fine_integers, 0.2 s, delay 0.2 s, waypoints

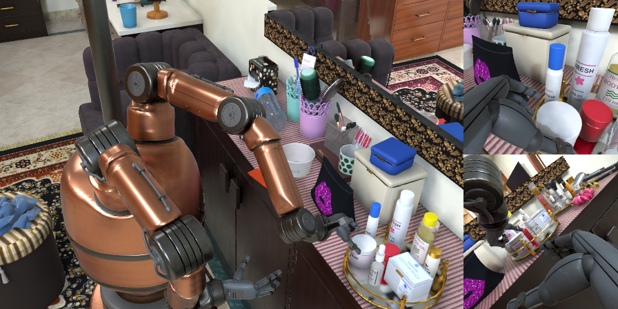R 387 -192 67, 44 90 0, 90 -44 -1, 78, tips 12 -6 104, 18 85 106, 3 84 105, -11 85 102. L 621 -90 97, 76 -5 -64, -6 -100 0, 51, tips 13 4 104, 12 -83 105, 5 -37 63, -8 -34 56. Camera 438 -1014 979, -12 81 -57, 99 14 -1
38669,-19240,6727,-15412,-9527,-15333,7805,1245,-599,10436,1775,8496,10557,336,8437,10512,-1050,8491,10220,62058,-8979,9745,28229,-856,13116,5064,1296,359,10444,1228,-8277,10527,511,-3654,6257,-847,-3399,5552

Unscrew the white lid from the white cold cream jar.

38729,-19198,6640,-15407,-9529,-15336,7732,1260,-550,10483,1769,8490,10559,335,8464,10436,-1056,8488,10219,63498,-9181,8145,28199,-829,13226,2910,1270,-872,10510,1286,-7004,10649,533,-3652,6237,-864,-3402,5544
